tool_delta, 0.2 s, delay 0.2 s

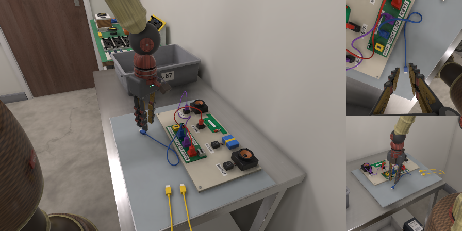R -93 433 561, -7 100 4, -63 -1 -77, 29. Camera 507, 0 59 81, 100 0 0

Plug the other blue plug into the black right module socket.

R500501512500500500500
